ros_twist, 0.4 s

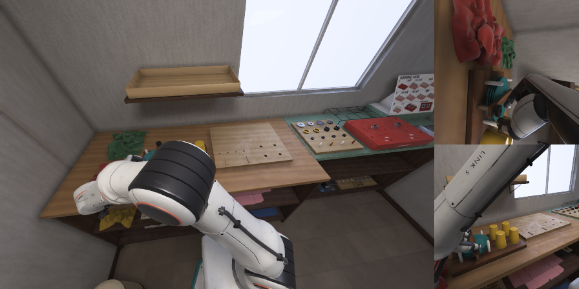R 492 418 973, 42 -63 -65, 84 54 1, 16, tips 22 41 176, 22 93 178, 9 64 89, -15 61 79, -31 59 72. Base. Head -8 45. Camera 21 147 1590, 70 -10 -70, -14 -99 0

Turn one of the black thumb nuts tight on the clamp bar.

twist: {linear: {x: 0.001, y: 0.000, z: 0.030}, angular: {x: 0.00, y: 0.00, z: 0.00}}
gripper: {position: 0.025}
thumb: {thumb_x: -0.003, thumb_y: -0.013, thumb_z: 0.000}
index: {index_x: 0.000, index_y: 0.010, index_z: 0.000}
middle: {middle_x: -0.002, middle_y: -0.007, middle_z: 0.037}
ring: {ring_x: -0.001, ring_y: -0.007, ring_z: 0.027}
little: {little_x: 0.000, little_y: -0.008, little_z: 0.024}
cmd_vel: {linear: {x: 0.000, y: 0.000}, angular: {z: 0.000}}
head: {pan: 0.00, tilt: 0.00}
